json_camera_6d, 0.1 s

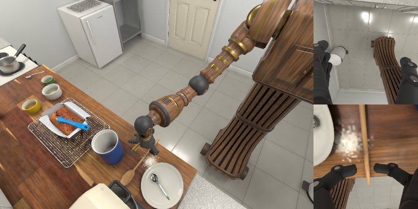R -48 230 821, 2 63 77, -80 -46 39, 27, tips 0 -24 128, 23 101 131, 0 21 129, -23 101 131. L 703 245 349, 2 63 78, -80 -46 39, 126, tips 0 76 145, 23 -74 147, 0 -74 147, -23 -74 147. Camera 835, -2 -63 -78
{"right": {"position": [-0.048, 0.230, 0.821], "rotation": [-0.600, 0.627, -0.497, -0.800, -0.456, 0.390], "gripper": 0.027, "thumb": [0.000, -0.024, 0.128], "index": [0.023, 0.101, 0.131], "middle": [0.000, 0.021, 0.129], "ring": [-0.023, 0.101, 0.131]}, "left": {"position": [0.703, 0.245, 0.349], "rotation": [-0.599, 0.629, -0.496, -0.801, -0.456, 0.388], "gripper": 0.126, "thumb": [0.000, 0.076, 0.145], "index": [0.023, -0.074, 0.147], "middle": [0.000, -0.074, 0.147], "ring": [-0.023, -0.074, 0.147]}}

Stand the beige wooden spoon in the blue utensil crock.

{"right": {"position": [-0.049, 0.247, 0.841], "rotation": [-0.599, 0.627, -0.498, -0.800, -0.456, 0.390], "gripper": 0.015, "thumb": [0.000, -0.017, 0.126], "index": [0.023, 0.100, 0.132], "middle": [0.000, 0.011, 0.125], "ring": [-0.023, 0.100, 0.132]}, "left": {"position": [0.703, 0.245, 0.349], "rotation": [-0.599, 0.629, -0.496, -0.801, -0.457, 0.388], "gripper": 0.126, "thumb": [0.000, 0.076, 0.145], "index": [0.023, -0.074, 0.147], "middle": [0.000, -0.074, 0.147], "ring": [-0.023, -0.074, 0.147]}}
